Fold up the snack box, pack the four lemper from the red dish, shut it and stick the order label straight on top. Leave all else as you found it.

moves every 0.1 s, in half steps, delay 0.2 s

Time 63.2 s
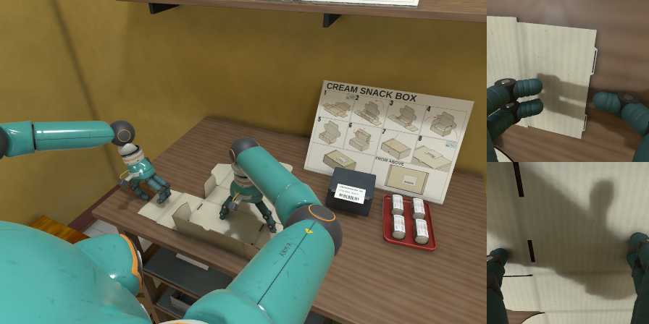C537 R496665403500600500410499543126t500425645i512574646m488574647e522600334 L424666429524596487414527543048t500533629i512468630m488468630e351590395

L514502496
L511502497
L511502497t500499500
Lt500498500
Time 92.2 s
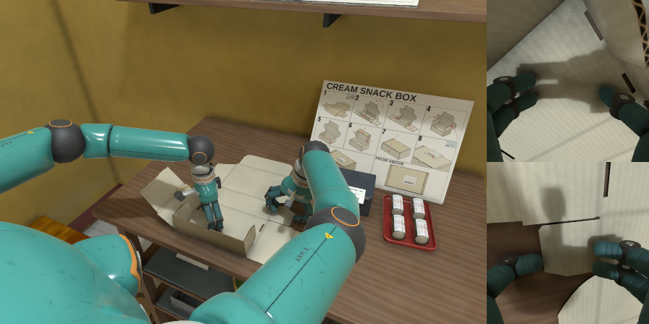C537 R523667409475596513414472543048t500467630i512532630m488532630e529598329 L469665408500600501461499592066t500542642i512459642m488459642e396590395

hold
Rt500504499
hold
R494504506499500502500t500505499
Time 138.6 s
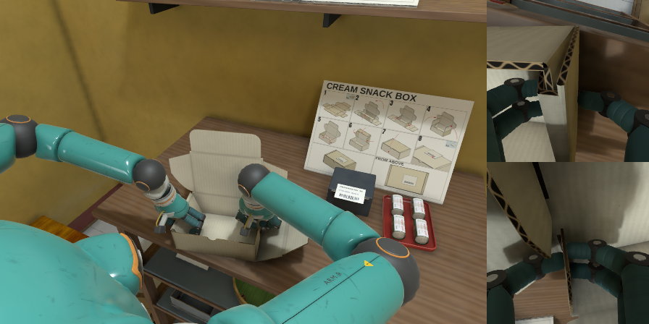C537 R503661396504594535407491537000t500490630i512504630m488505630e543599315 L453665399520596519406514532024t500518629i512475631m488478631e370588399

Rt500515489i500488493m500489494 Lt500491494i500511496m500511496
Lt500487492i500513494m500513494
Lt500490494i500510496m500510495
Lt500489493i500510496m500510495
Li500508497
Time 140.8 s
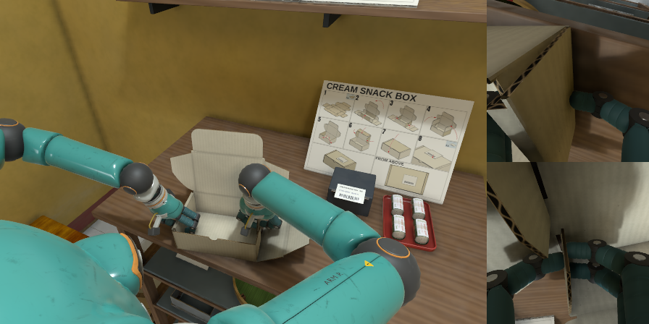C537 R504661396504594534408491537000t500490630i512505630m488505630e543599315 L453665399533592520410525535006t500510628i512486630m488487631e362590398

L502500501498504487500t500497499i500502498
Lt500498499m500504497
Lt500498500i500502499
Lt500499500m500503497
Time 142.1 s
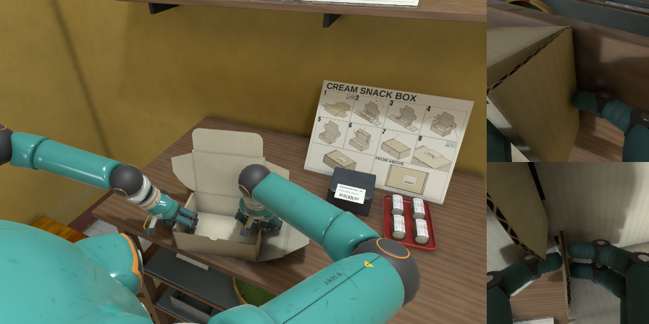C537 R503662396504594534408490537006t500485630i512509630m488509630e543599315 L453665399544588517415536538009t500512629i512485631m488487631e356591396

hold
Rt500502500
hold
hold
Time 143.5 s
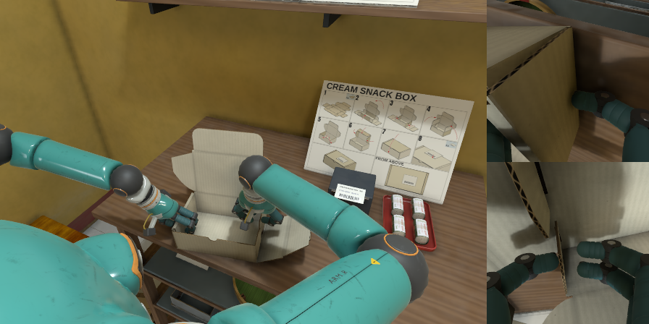C537 R503654395502594533407489536017t500483630i512517630m488516630e544596314 L453665399544588517415536538009t500512629i512485630m488487631e356591396

R503444478480486517500
R501462484484490512500 Li500499500
R500482492491494508500
R501494498
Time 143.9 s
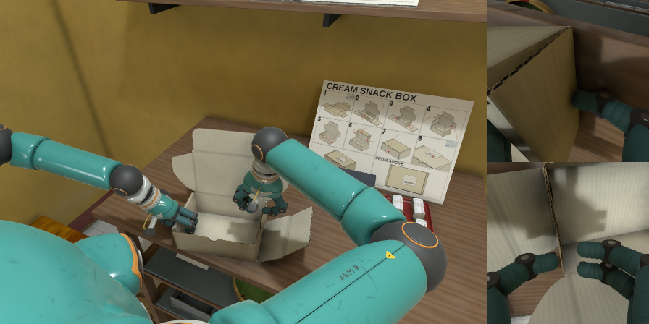C537 R503642390490597522406484530017t500483630i512517630m488516630e547589313 L453665399544588517415536538009t500512629i512485630m488487631e356591396

Li500502499
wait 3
R501500498
R499500497
hold
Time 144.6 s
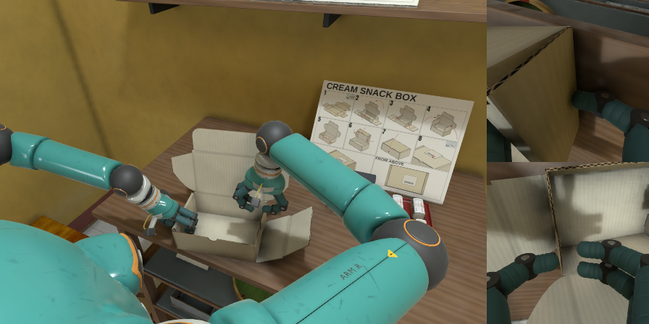C537 R503639389486597518406482528017t500483630i512517630m488516630e547588313 L453665399544588517415536538009t500512629i512485630m488487631e356591396

hold
hold
R488496505t500505500i500495500m500495500
R474490511499500504500
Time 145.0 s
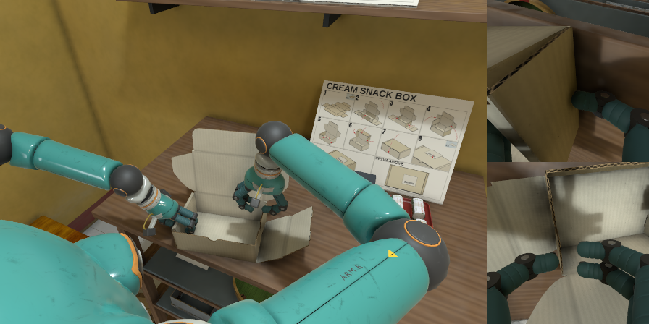C537 R503639388486597518406482528017t500483630i512517630m488516630e547588313 L453665399544588517415536538009t500512629i512485630m488487631e356591396

R452482521500500508500i500495500
R432474529501500511500t500503500i500495500m500495500 Lt500499500i500501500
R422472534502498513500t500503500i500495500m500495500
R417474537502500515500t500504500i500495500
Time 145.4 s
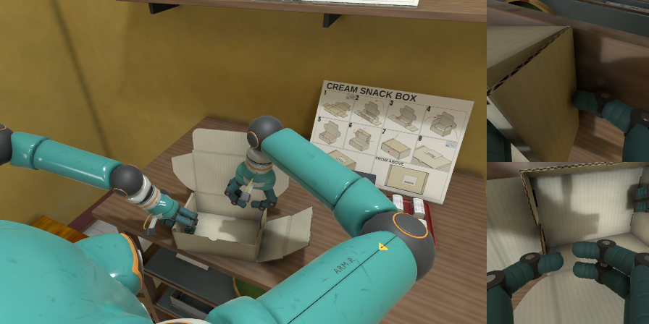C537 R495637391483597518407478528007t500487630i512512630m488512630e545588317 L453665399544588517415536538009t500512629i512485630m488487631e356591396

R417484539503500516500t500504500i500495500m500495500
R415494538504500514500t500504500i500496500m500496500e456504541
R416504541504500514500t500500499i500499500m500499500
R415508543506500514500t500504497i500496498m500497498
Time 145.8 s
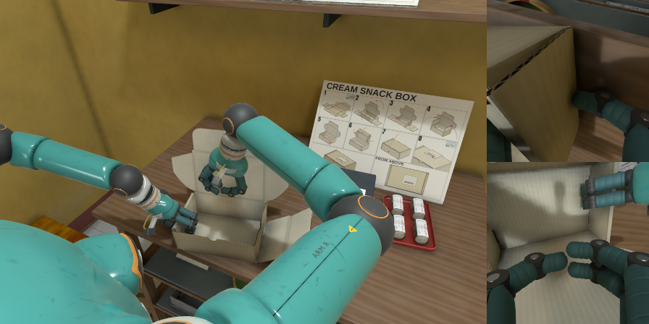C537 R477632399472594519409468527000t500492630i512506631m488506630e536589326 L453665399544588517415536538009t500512629i512485631m488487631e356591396

R416514541506500514500t500509494i500492496m500493496
R421514538507502513500t500514491i500489493m500489493
R438524531505502510500t500511493m500491495
R457532522504500508500t500506497i500494497m500494498
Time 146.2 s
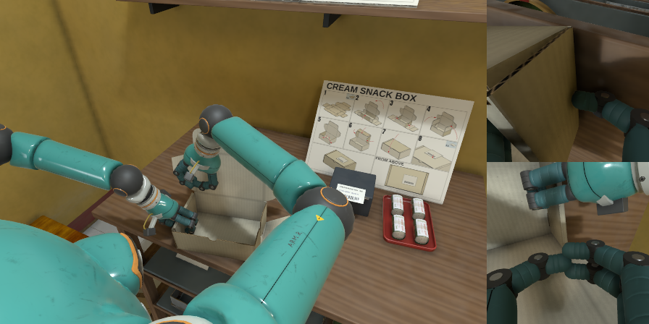C537 R459634408463590522413458526000t500496627i512502629m488503629e525591334 L453665399544588517415536538009t500512629i512485631m488487631e356591396

R480532511t500501500i500499500m500499500
R493526502t500498501i500501501m500501501
R498516499t500497501i500502501m500502501
Ri500501500
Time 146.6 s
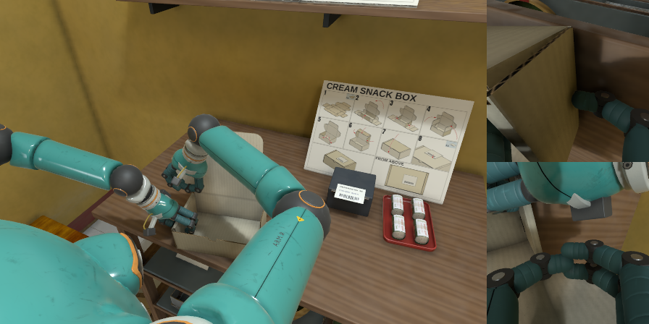C537 R451640412459588524415454525000t500496628i512502630m488503629e517596337 L453665399544588517415536538009t500512629i512485631m488487631e356591396

Rt500499500m500501500
Rt500501500m500499500
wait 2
R499504496i500499500
R498510493502498501500
R497516489502496501500t500501500
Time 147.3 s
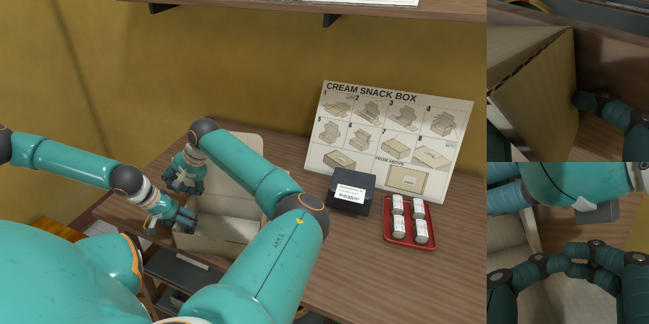C537 R451642412459588524415454525000t500495628i512504630m488504630e517597337 L453665399544588517415536538009t500512629i512485631m488487631e356591396

R497520484500496500500
R496518486499496502500
R497514491
R497506495
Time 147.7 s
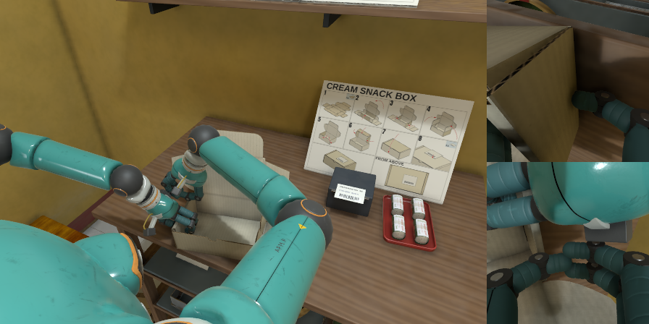C537 R450645410459588524415453523000t500495629i512503630m488504630e518599336 L453665399544588517415536538009t500512629i512485631m488487631e356591396

R499502497 Li500500501
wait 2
Li500501499
hold
R500504500
R502508501
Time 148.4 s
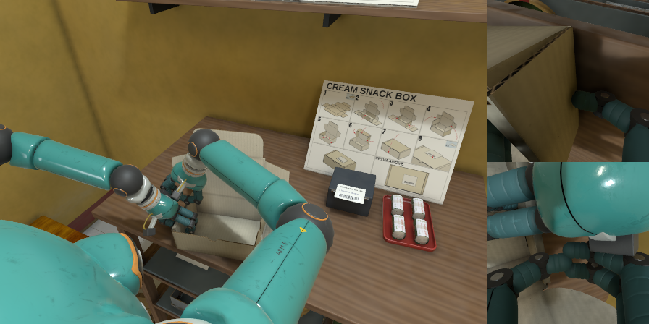C537 R449647408458587524415453522000t500495629i512503631m488504630e519601335 L453665399544588517415536538009t500512629i512485631m488487631e356591396

R503512499
R504514499
R504514499
R504518499
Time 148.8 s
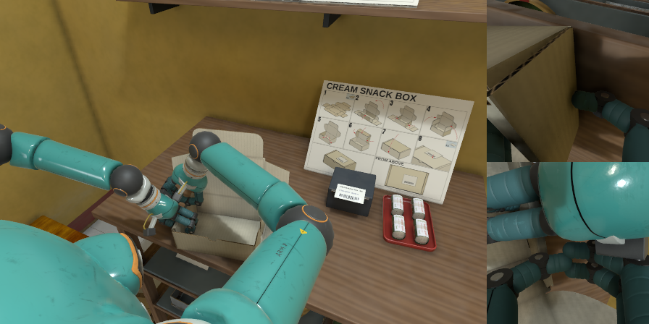C537 R450648408457587524415452522000t500495628i512504631m488504630e519601334 L453665399544588517415536538009t500512629i512485631m488487631e356591396

R503520499i500498499m500498499
R504524499t500504498i500495497m500495497
R505528497t500507496i500492495m500492495
R505532497
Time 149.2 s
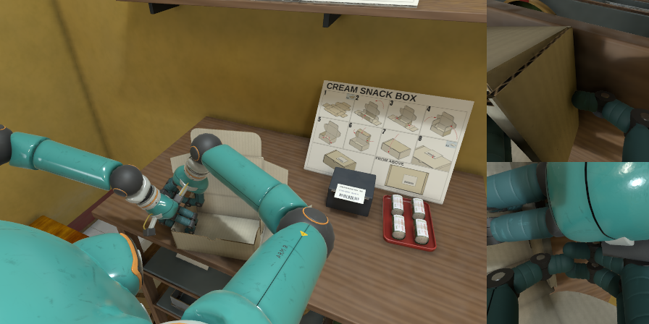C537 R450649408458587524415452522000t500497627i512504630m488504630e519602334 L453665399544588517415536538009t500512629i512485631m488487631e356591396

R504534499t500503498i500494497m500494497
R504536499i500495498
R505536497i500495498
Rt500502498i500494497m500494497
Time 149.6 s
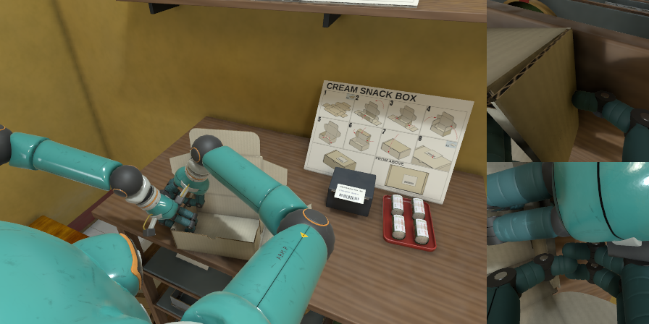C537 R451650408458587524415453522000t500500625i512503629m488503629e519602334 L453665399544588517415536538009t500513629i512485631m488487631e356591396

Rm500493497
Rt500503497i500492496m500492496
R503534499t500505496i500491496m500491496 L501498503
R503536499t500505496i500491496m500491496
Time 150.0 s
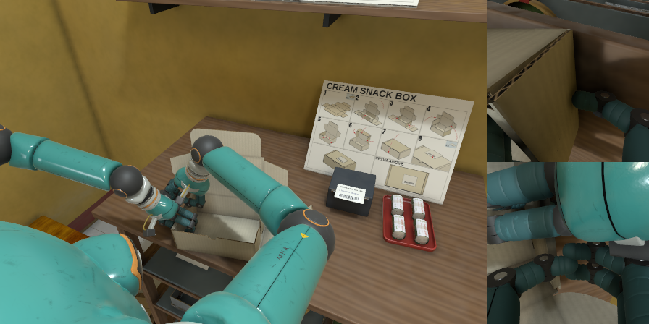C537 R451650408458587525415453522000t500500624i512503628m488503628e519603334 L453665399544588517415536538009t500513629i512485631m488487631e356591396

R503538499i500492496m500492496
Rt500504496
R505540497
Ri500493497m500493497
Rt500503497
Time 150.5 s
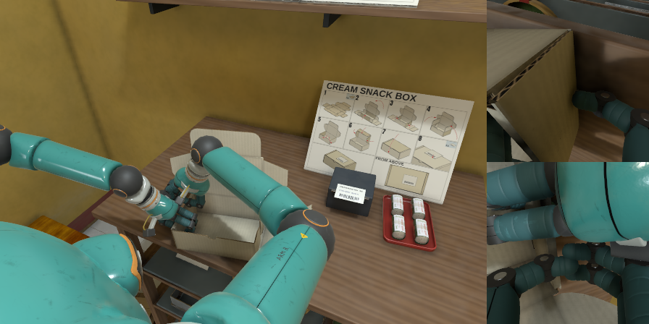C537 R451650408458587525415453522000t500501623i512503627m488503627e519603334 L453665399544588517415536538009t500513629i512485631m488487631e356591396

R503540499i500494497
Rt500502497m500494497
hold
Ri500494498m500494498
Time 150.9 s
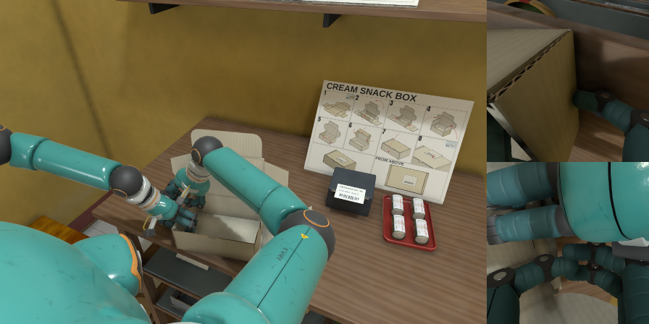C537 R451651408458587525415453522000t500501623i512503626m488503627e519603334 L453665399544588517415536538009t500513629i512485631m488487631e356591396

Rt500501498i500495499m500495499
hold
R503536499
R501528498t500501498i500496499m500496499
R498522499t500500498
R498518499t500500497
